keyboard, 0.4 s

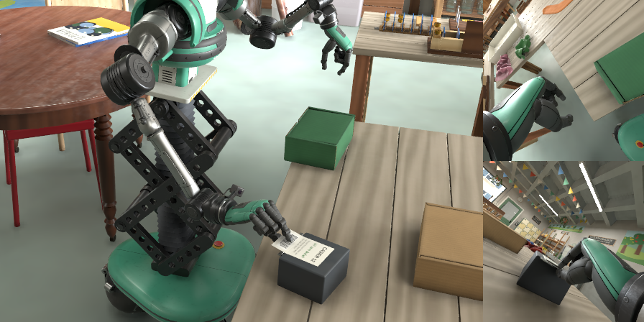R 120 827 1173, 70 51 -49, 43 -86 -28, 0, tips 15 37 125, 17 53 126, 6 44 74, -10 40 66, -22 39 59. L 315 736 1991, -21 98 7, -94 -22 26, 21, tips 15 -21 124, 15 -72 126, 6 -43 74, -10 -40 66, -21 -39 59. Base. Camera 1710, 1 48 88, 100 -3 0

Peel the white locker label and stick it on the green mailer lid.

R> d1 r2 thumb 1 9 -4 index 1 -9 -4 middle 0 0 -3 ring 1 0 -3 little 1 0 -2 L> x1
